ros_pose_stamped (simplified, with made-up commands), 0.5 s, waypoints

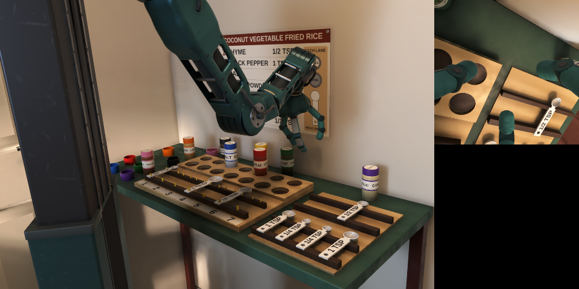R 430 364 152, 29 2 -96, 55 -82 16, 68, tips 0 -42 152, 37 21 152, -37 21 152. Base. Camera 109 -698 479, 6 96 -28, 99 -8 -7
pose: {position: {x: 0.4297, y: 0.3645, z: 0.1520}, orientation: {x: 0.943, y: 0.299, z: 0.144, w: 0.037}}
gripper: {position: 0.0684}
thumb: {thumb_x: 0.0000, thumb_y: -0.0425, thumb_z: 0.1522}
index: {index_x: 0.0371, index_y: 0.0214, index_z: 0.1525}
middle: {middle_x: -0.0365, middle_y: 0.0211, middle_z: 0.1521}
base: {forward: 0.0000, left: 0.0000, turn_left: 0.000}

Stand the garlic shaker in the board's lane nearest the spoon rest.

pose: {position: {x: 0.5355, y: 0.2780, z: 0.1474}, orientation: {x: 0.844, y: 0.494, z: 0.208, w: -0.007}}
gripper: {position: 0.0691}
thumb: {thumb_x: 0.0000, thumb_y: -0.0426, thumb_z: 0.1521}
index: {index_x: 0.0371, index_y: 0.0218, index_z: 0.1525}
middle: {middle_x: -0.0369, middle_y: 0.0211, middle_z: 0.1521}
base: {forward: 0.0001, left: 0.0000, turn_left: 0.000}
